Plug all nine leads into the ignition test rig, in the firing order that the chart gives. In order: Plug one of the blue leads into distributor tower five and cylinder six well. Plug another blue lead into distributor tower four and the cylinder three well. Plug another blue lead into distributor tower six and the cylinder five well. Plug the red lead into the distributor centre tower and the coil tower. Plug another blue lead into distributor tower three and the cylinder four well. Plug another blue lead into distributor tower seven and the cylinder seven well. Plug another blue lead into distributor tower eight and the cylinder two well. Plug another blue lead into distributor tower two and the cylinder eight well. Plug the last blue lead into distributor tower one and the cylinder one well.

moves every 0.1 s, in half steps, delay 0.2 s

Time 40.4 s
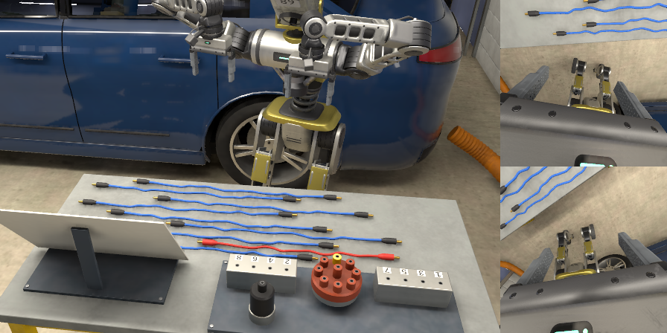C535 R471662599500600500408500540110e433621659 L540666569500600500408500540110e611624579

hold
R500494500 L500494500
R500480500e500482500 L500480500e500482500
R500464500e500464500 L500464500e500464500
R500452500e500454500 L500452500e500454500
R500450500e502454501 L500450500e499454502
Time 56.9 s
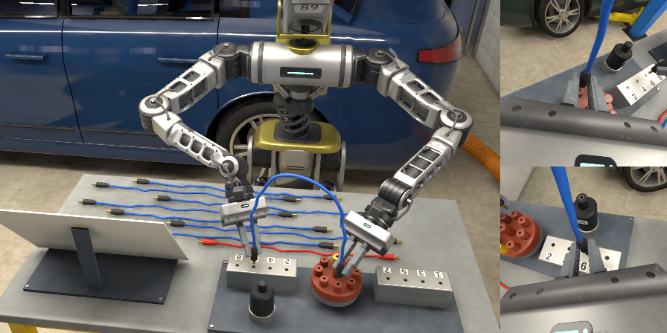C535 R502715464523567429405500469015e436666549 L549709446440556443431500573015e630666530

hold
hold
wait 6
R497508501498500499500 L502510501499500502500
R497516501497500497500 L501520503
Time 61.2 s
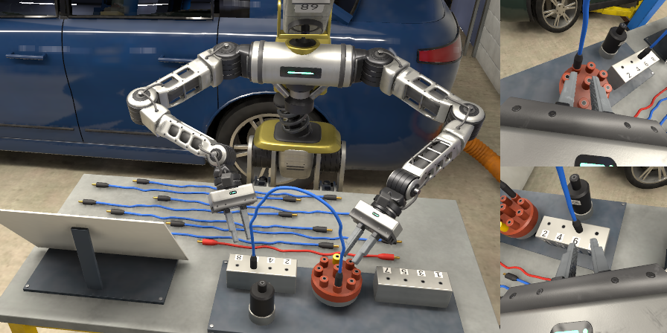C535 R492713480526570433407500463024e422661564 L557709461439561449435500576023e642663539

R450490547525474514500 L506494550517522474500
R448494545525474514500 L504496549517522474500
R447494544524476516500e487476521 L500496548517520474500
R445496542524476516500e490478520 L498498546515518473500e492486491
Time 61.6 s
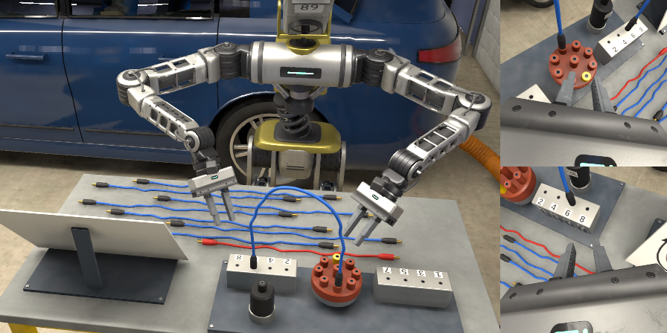C535 R481710491530582452416500446028e416654571 L559707472445576466448500585028e643657538

R443498541522474517500e495492509 L497502543513520473500e482480484
R440500540521474519500e493490515 L498502541513520473500e487486488
R438502537519476519500e496488511 L496502539513518473500e474480477
R437502535519476520500e498490508 L496506539511518472500e468478475
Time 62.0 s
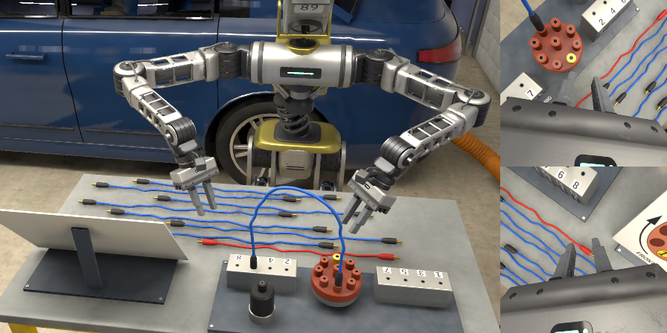C535 R471709499527591470426500433028e415651574 L559707481456587480459500591028e640654536

R436504532518476522500 L496506534509520471500
R436506530518476522500 L494508532509520471500
R435508528516476524500 L495510530507518471500
R433510525515476526500 L493510529505518470500
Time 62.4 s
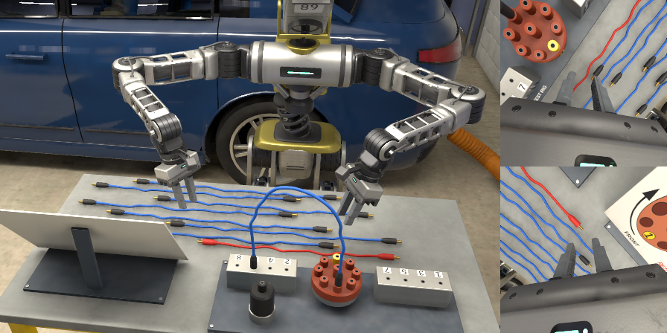C535 R457709506517598487439500420028e414649577 L558708489473596492472500596028e634650531

R433510525513476525500 L492510527505520470500
R437510522513476525500 L493514523505520470500
R435512520511476526500 L494516519503518470500
R438514517511476526500e499496504 L495516517501518469500
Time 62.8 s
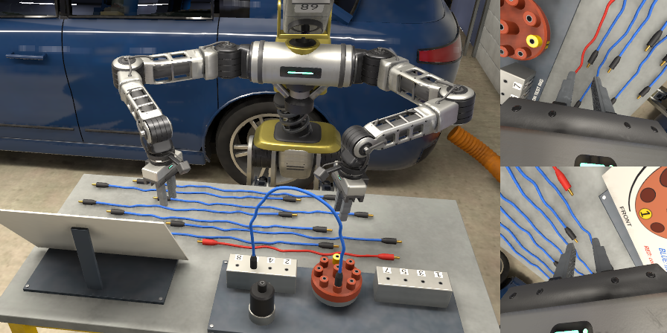C535 R441711513498600501457500410028e413649578 L556710496497600500488500599028e622647525

R438514517509476526500e499496504 L493516515501518471500
R440514513508476528500e499498504 L494518513501518471500
R440518511506478529500e499500504 L495520511499518468500
R440520511505480531500e499502502 L494520506497516468500
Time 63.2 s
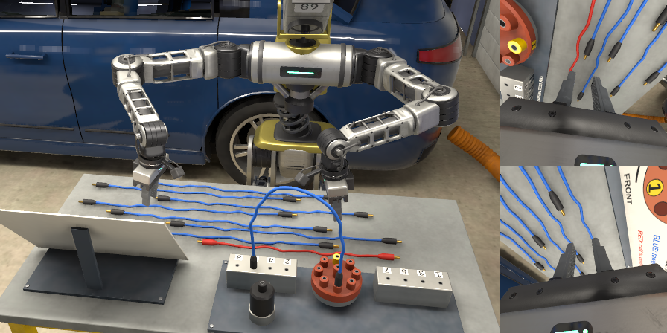C535 R427714516478597506474500403028e413648579 L555714499519598500502500600028e611646521

R439522508505484531500e500508500 L494524505495512467500e426500490
R441524507505490533500 L494528505496508465500
R444528504504496535500 L496530501495504463500
R449530503505498533500 L496534499494502465500
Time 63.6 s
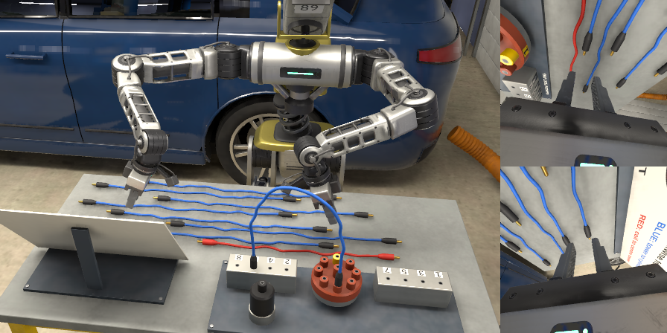C535 R416718518459591506486500401028e412649580 L554718501539592496511500599028e600646519

R454536500504500528500 L496540499495500469500
R460542500503500524500 L497544497497500476500
R475540501 L499540497498500487500
R488532498501500504500 L499532497499500496500
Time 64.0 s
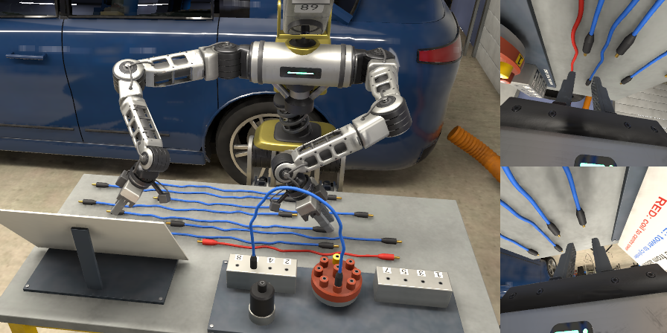C535 R404726519437577508488500401028e415653574 L553726500563577492513500599028e581654519

R496516499499500502500 L500518500
R500506500 L500506500
hold
L500500500
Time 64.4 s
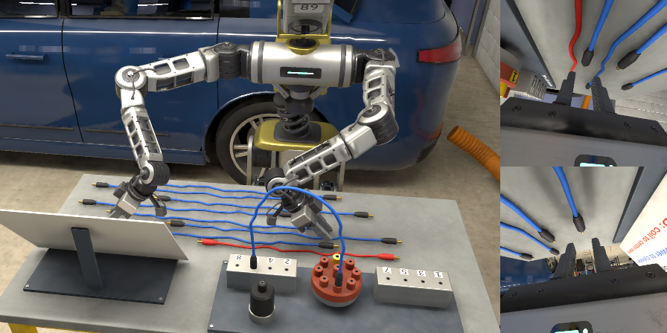C535 R401732518433574508488500401028e415655573 L553732500566574492513500599028e579657520

R500502500 L500502500
R500512500 L502512501
R500524500 L502524501
R500532500500502500500 L500532500
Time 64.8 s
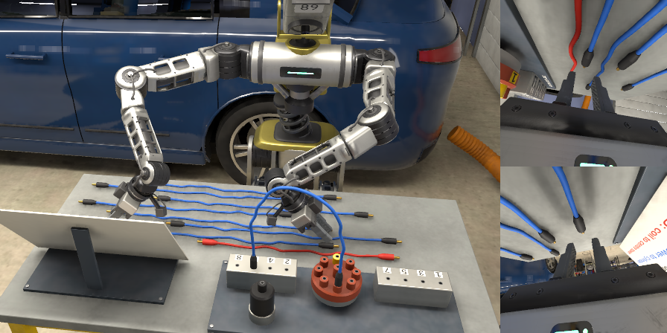C535 R401732519434574508488500401028e415655573 L553732500566574491513500599028e579657520

R500534500 L501534498
R502528501 L500528500
R502522501 L500522500
R500514500 L500514500
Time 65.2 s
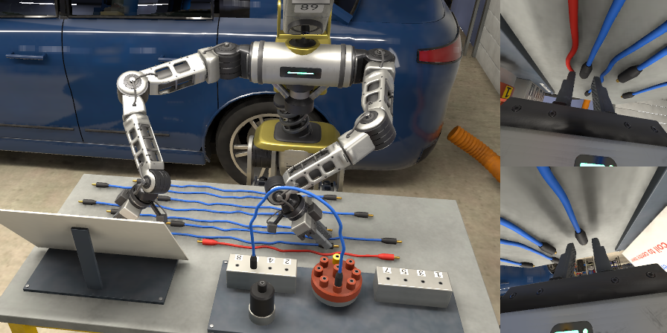C535 R401739519434574509488500401028e417659571 L553739500566574492513500599028e577662521

R500508500 L500508500
hold
hold
R500500500500500500472 L500500500500498500472
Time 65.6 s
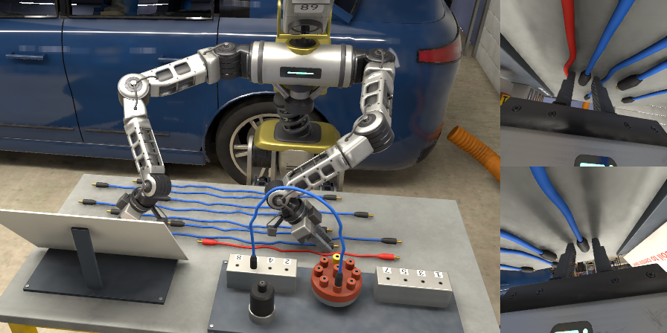C535 R401741519434574508488500401028e417660570 L553741500566574491513500599028e577664521

hold
hold
hold
hold
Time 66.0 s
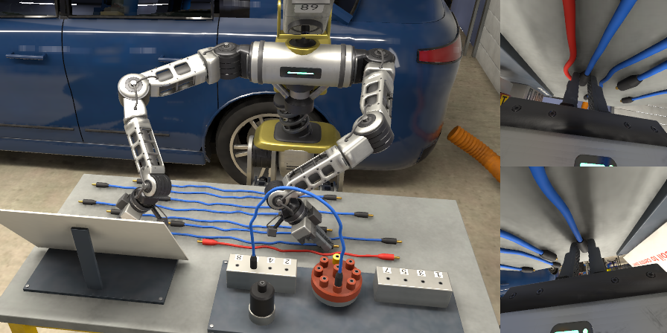C535 R401741519434574508488500401015e417660570 L553741500566574492512500599015e577664521

hold
R511482505499502497500e496484505 L506480506499498502500e514478494
R526462512497506495500 L517462514499494504500e533464489
R540448514497512489500 L526450517501488511500e552456487
R550446515497520482500 L530446518503480518500
R555450511496524478500 L531448514501474523500
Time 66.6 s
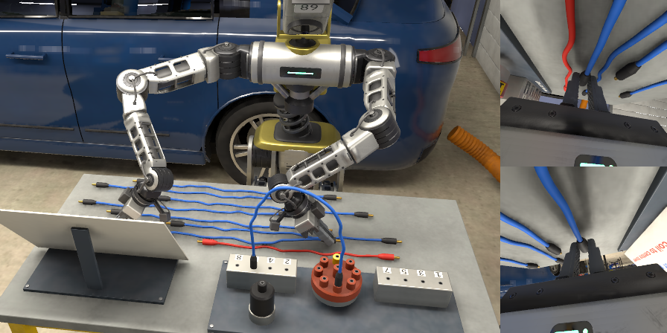C535 R405736521436576509485499401015e416657571 L556736502565576493510501600015e580660520

R556456509496526474500 L534456513500474527500
R559458506492526472500 L534458511497474529500
R563460505489526474500 L535460509497472529500
R569464500489526474500 L534464504496474526500
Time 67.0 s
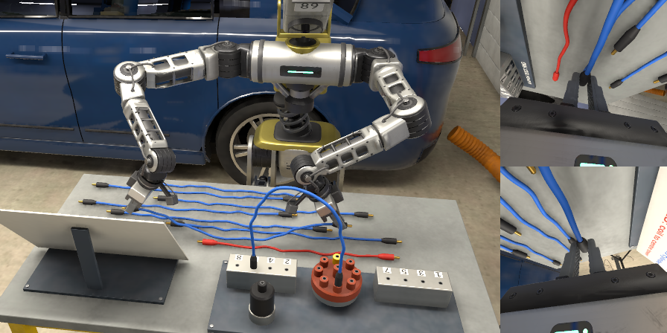C535 R418725523455588516465500406015e414652575 L564724505547588504489501599015e603650519

R572466497487526473500 L535466502496474528500
R577466495487526475500 L535468500494474527500
R582468492485526474500 L535468500492474527500
R585470489484526476500 L534470498490474526500
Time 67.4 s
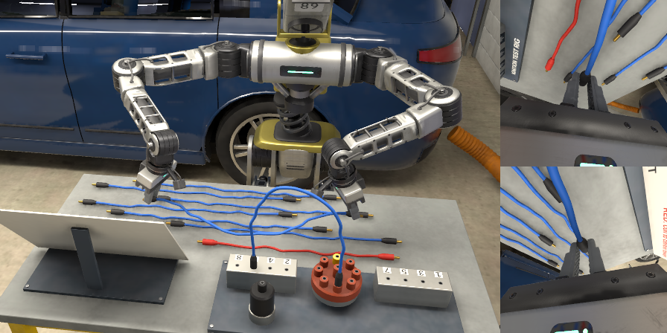C535 R434717523476596514448499415015e413650577 L571717506527596508470500595015e622646525

R588472487482526476500 L535472496490474526500
R591472482482526478500e505490491 L533474494488474526500
R592474480481526480500e507490485 L532476491486474525500e563492553
R593474476479526479500e508494481 L533478489487474523500e560494556
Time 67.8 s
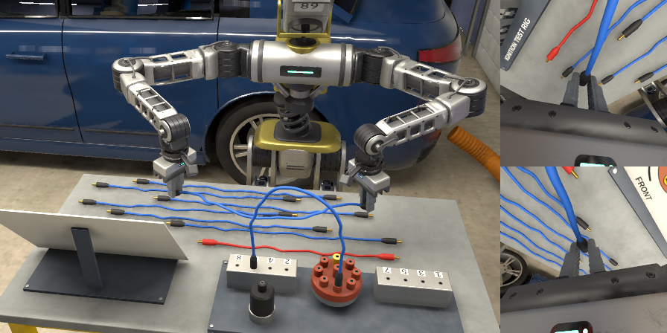C535 R450711520493600506434500425015e414650576 L578712506509600504454500589015e635645532

R596478475477526480500e511494478 L531478487485474522500
R594478473476524482500 L530480484483474522500
R593480470476524482500 L531480480481476521500
R592482466476526482500 L532484478481476521500
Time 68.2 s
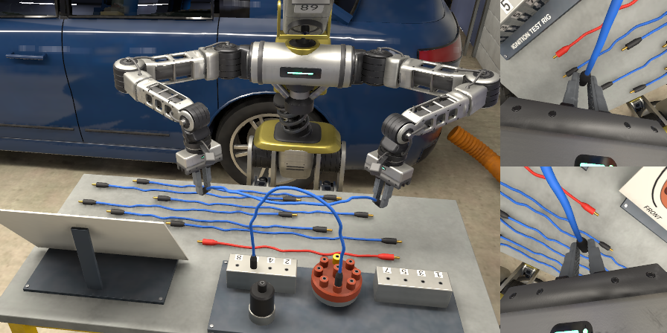C535 R473705515508599488419499441015e417648571 L585706503490599491435500576015e651646547

R593482464476526484500 L530486478479474521500
R591484463475526486500 L531488474478474518500
R588486460473524487500 L534490473478476518500
R588486452471520487500e546498445 L537490468475480520500
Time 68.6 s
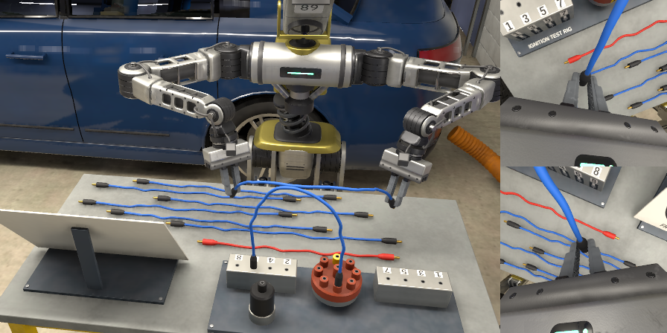C535 R491702508514595471410500456015e421648564 L591703499479595475423500564015e657648557

R592486447469516486500 L539492462471484520500
R594488439464510487500 L541494456469490520500
R592492434464504487500 L540498452469496520500
R588496431468500490500 L533502447471500518500
